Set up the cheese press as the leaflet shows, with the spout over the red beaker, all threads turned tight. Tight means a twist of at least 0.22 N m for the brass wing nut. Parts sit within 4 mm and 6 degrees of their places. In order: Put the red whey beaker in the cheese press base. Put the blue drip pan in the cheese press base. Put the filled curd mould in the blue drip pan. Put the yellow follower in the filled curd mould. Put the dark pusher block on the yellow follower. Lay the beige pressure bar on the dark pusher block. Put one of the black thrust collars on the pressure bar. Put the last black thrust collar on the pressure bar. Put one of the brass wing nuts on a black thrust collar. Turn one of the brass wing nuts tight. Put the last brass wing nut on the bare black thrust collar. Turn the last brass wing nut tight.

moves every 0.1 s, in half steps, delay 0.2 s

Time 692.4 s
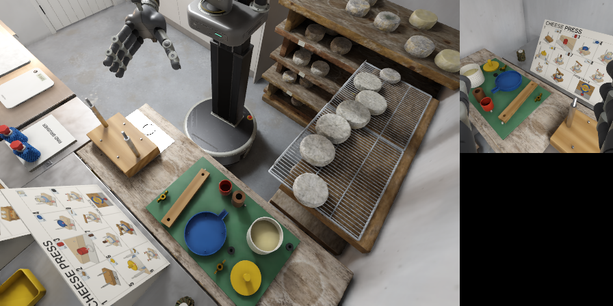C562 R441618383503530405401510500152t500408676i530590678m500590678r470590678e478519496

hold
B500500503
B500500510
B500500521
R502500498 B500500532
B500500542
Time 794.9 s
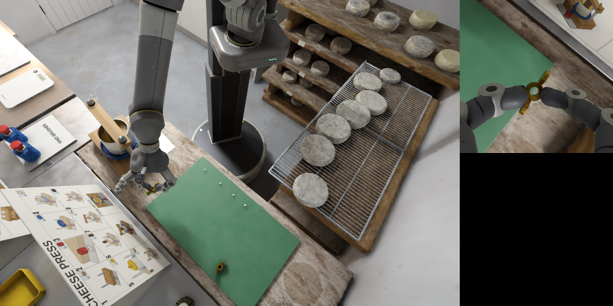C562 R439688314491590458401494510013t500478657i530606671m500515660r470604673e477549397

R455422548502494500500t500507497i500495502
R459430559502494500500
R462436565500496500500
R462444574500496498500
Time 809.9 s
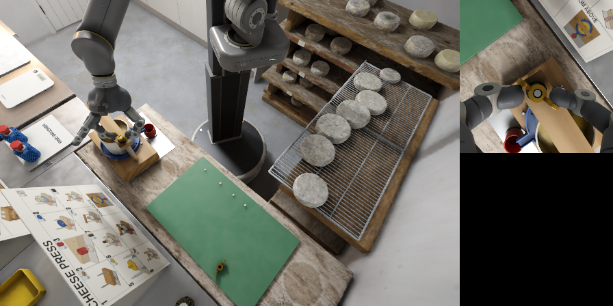C562 R417661347500590457401494486027t500475658i530622660m500525661r470621660e473534424

R498500498500520500500i500499500r500498502
R498500498500520500500m500496498r500497502
Rt500503499i500499501m500494497r500496503
Rt500504499i500499500m500493496r500494504
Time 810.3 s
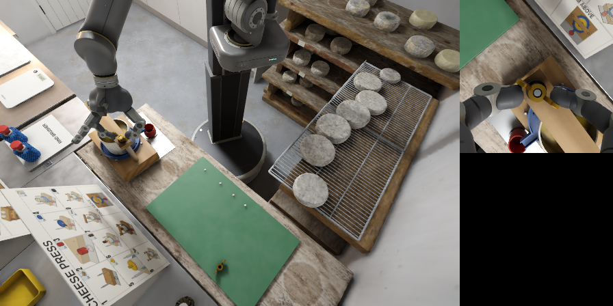C562 R417661347497591458400494494028t500474658i530620661m500526661r470620661e475534424

Ri500499501r500492506
Ri500496503m500492496r500492505
R497498497498496500500i500492505r500492505
R497496497498480500500i500495504r500492505
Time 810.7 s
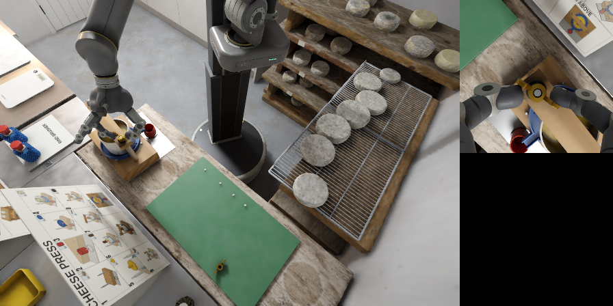C562 R417661347497591458400494495028t500474657i530616664m500525661r470611667e476533424

R497482497498480500500i500494504r500494504
R498464500500492500500t500503499i500495503m500495498
R506454493t500502499i500498501m500499500r500500499
R514460484t500499500i500503498m500503501r500503498
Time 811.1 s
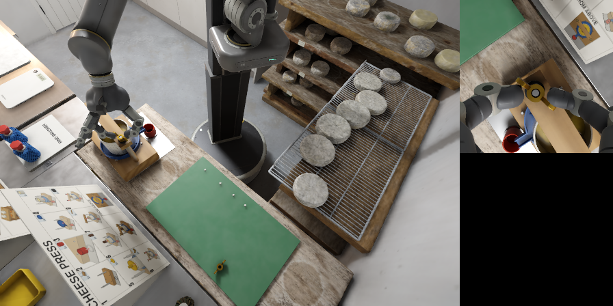C562 R416658346502591458402495483023t500474658i530608670m500521659r470604672e474533425

R529484469500504500500t500495500i500509494m500508501r500510494
R547504451500508500500i500512491r500515491
R563518436500510500500i500511491m500504500r500513491
R570528429500512500500i500508493m500501500r500510492
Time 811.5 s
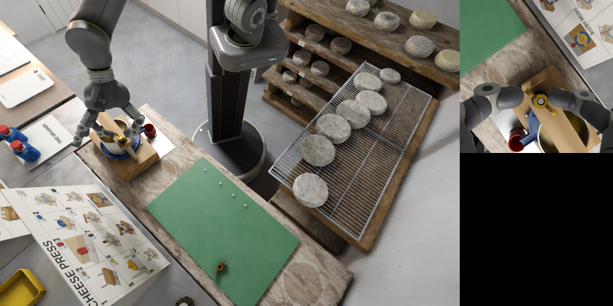C562 R421653342501590457401494486029t500473658i530613666m500525660r470610668e478532425

R571534427500514500500i500505496
R571534427500514500500i500503497
R571534427500514500500r500505496
R571534427500516502500i500501499r500505496
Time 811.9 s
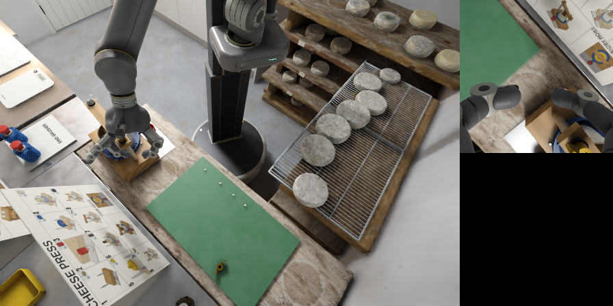C562 R436660326497591458400495495033t500471657i530624658m500527660r470619662e484533416

R570534429500516502500r500505496
R571534427498516502500r500502498
R571536427498518500500
R570538429500518500500
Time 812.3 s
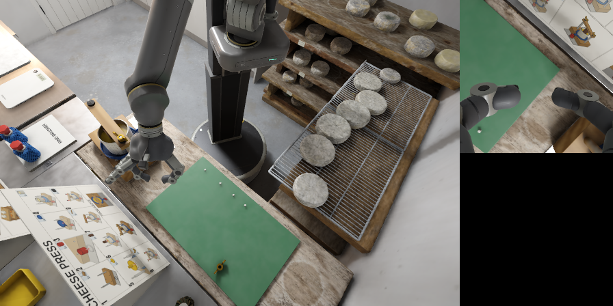C562 R451667310492591459400495507033t500471658i530625657m500527660r470624658e492537403

R570536429500516502500
R570536429500516502500
R568538429500518500500
R568540429498516500500
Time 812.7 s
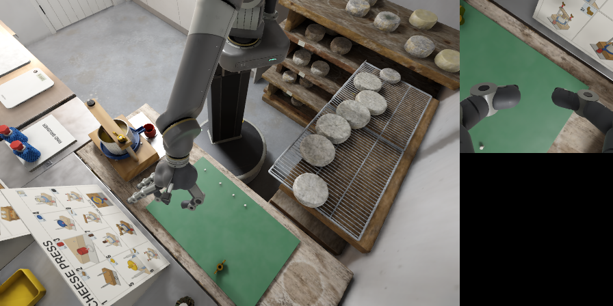C562 R466675294487591460402495520033t500471658i530625657m500527660r470624657e507545389

R568540429498516502500
R568540429500516502500
R570540429500514502500
R568542429498512502500
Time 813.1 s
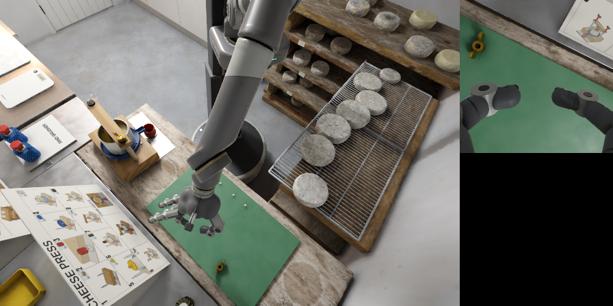C562 R481684278482591462406495533033t500471658i530625657m500527660r470625657e525559377

R562544431498512500500
R554548438500512500500
R539548451
R521542468498502502500
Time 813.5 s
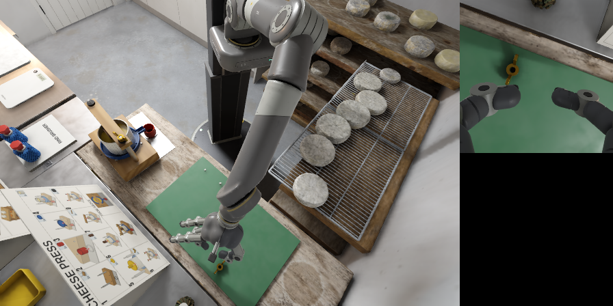C562 R497695261477591465410494543033t500471658i530625657m500527660r470625657e541584367

R505526485
hold
R498500500
hold
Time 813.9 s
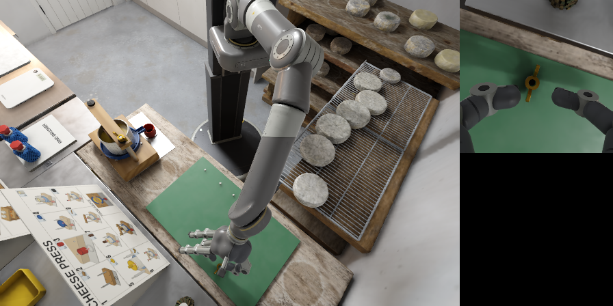C562 R500702257476591465411494545033t500471658i530625657m500527660r470625657e542592365

hold
hold
R500512500
R500528498
R499536496
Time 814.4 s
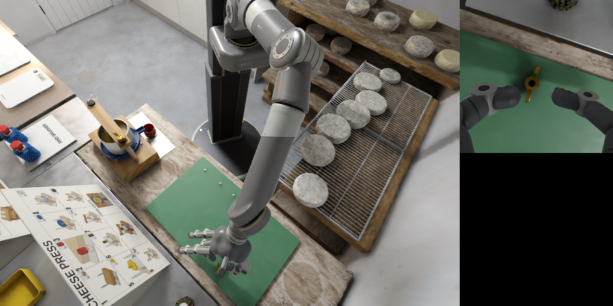C562 R500702257477590464411494544033t500471658i530625657m500527660r470625657e542592365

R499534496
R499530496
R499524496t500504500m500496500
R498514498t500512500m500488500
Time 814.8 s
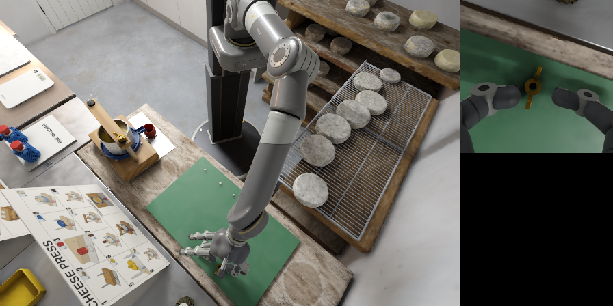C562 R500708256476590464411494544033t500471658i530625657m500527660r470625657e541597363

R500504498500498500500m500488500
Rt500510500m500495500
R500502502t500496500m500498500
Rt500497498i500498502m500495497r500498502
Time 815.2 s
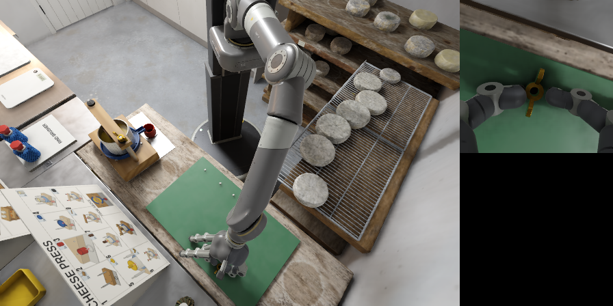C562 R500712255477590464410494544015t500480658i530625657m500518661r470625657e540600362

Rt500499497i500493506m500491495r500493506
R500496500t500504497i500493506m500490495
R498478502i500492506m500493497r500492506
R492458507t500506498i500492506m500494498r500492506
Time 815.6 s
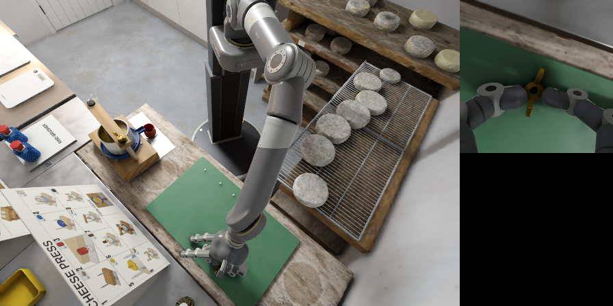C562 R499712255477590464410494544014t500477657i530621660m500515658r470621660e540600362

R472444525t500507498i500492506m500493498r500492506
R450442543t500507497i500492505m500492497r500492505
R433444553t500508497i500492505m500490496r500492505
R428448560i500492505r500492505
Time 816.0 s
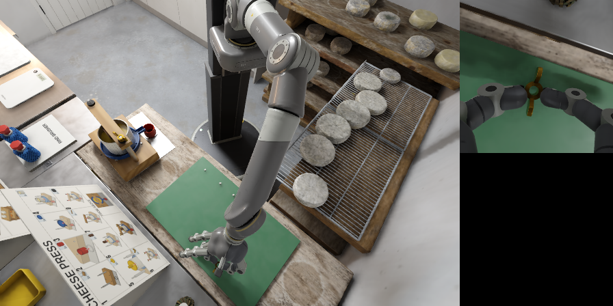C562 R495703259477590464410494544013t500478658i530611668m500515660r470611668e539588365

R427452562i500492505r500492505
R427454562e449426526
R427456562
R426454562
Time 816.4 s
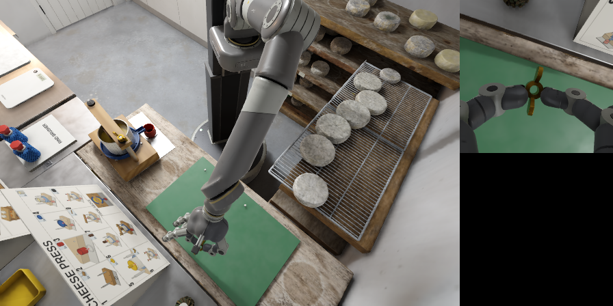C562 R480692272477590464410494543013t500479658i530602674m500515660r470602674e530570371

R427454564
R427456564
R427456564
R427456562
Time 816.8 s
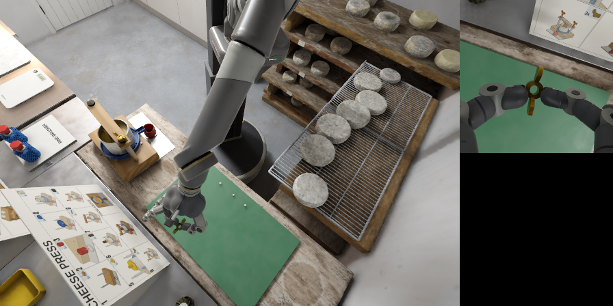C562 R466683284477590464410494543013t500479658i530600675m500515660r470600675e521559376

R427456564
R427458564
R427458564
R427458566
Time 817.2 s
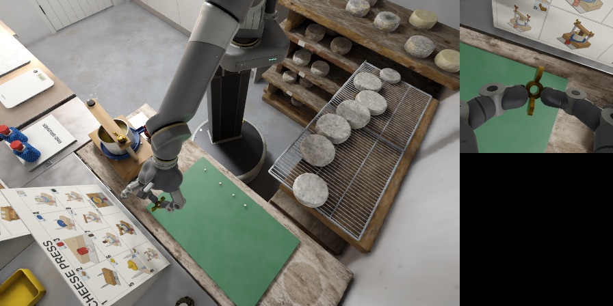C562 R448672300477590464410494544013t500479658i530600675m500515660r470600675e508546388

R429460567
R430460569
R430462571
R432464571
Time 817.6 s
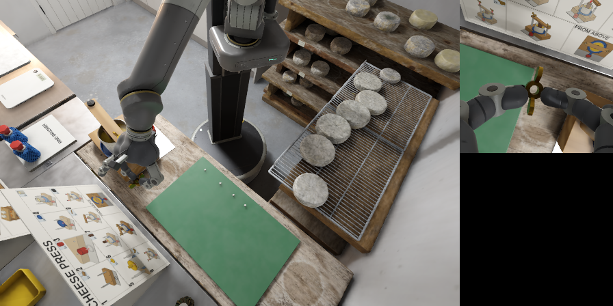C562 R432663315477590464410494544013t500479658i530600675m500515660r470600675e499539399

R433470576
R432472578
R434476580
R438480581
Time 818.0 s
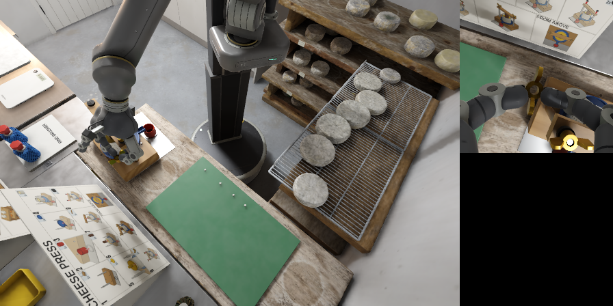C562 R416656331477590464410494544013t500479658i530600675m500515660r470600675e492534409

R439482583
R439486587
R440490590
R442494588
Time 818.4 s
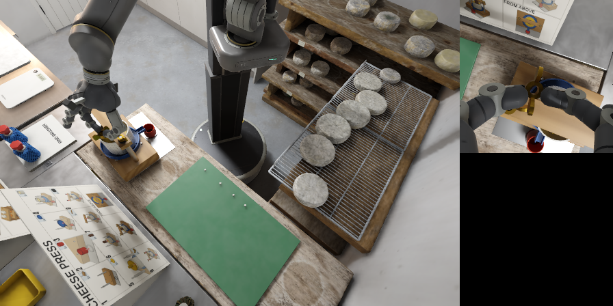C562 R404652347477590464410494544013t500479658i530600675m500515660r470600675e487532416

R444498588
R444500588
R447506585
R453512578
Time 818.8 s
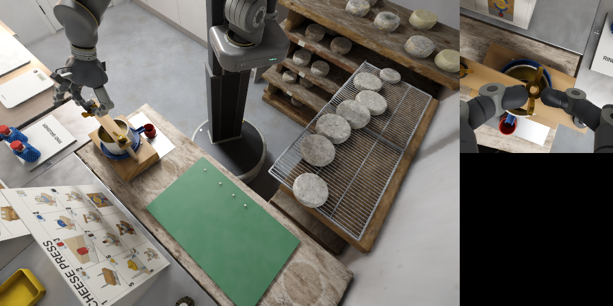C562 R390650369477590464410494544013t500479658i530600675m500515660r470600675e480531425

R466520556
R478520534
R491514514
hold
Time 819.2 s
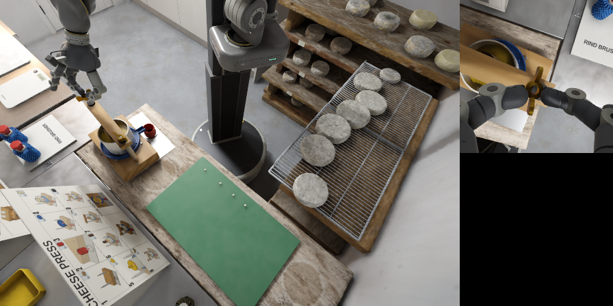C562 R381654384477590464410495544013t500479658i530600675m500515660r470600675e473533429

hold
hold
R502500502501500504500
R499504504501500513500
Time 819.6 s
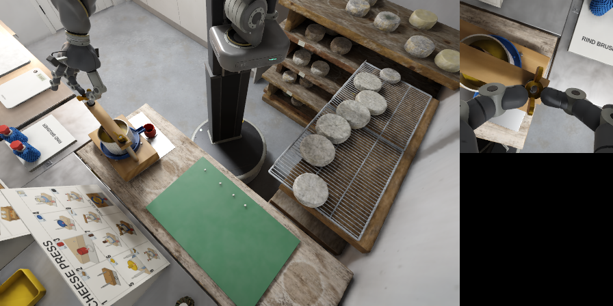C562 R380655385477590464410494544013t500479658i530600675m500515660r470600675e473533429

R501508504501500515500
R502510502
R500510500502500502500
R498510500
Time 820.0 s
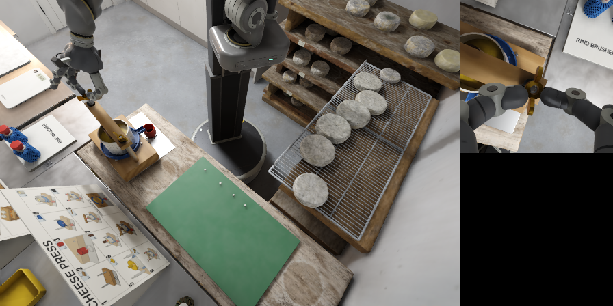C562 R380656386470589465411487544013t500479658i530600675m500515660r470600675e474532430

R500510500
R502510500
R502512500
R500510500t500508495i500499500m500490496
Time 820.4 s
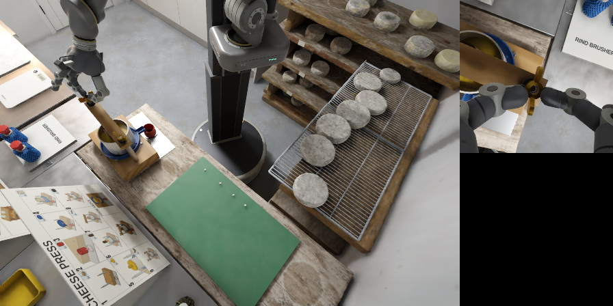C562 R380658385470589465411487543013t500479658i530600675m500515660r470600675e473533429

hold
R500500500
Ri500497501
hold
hold
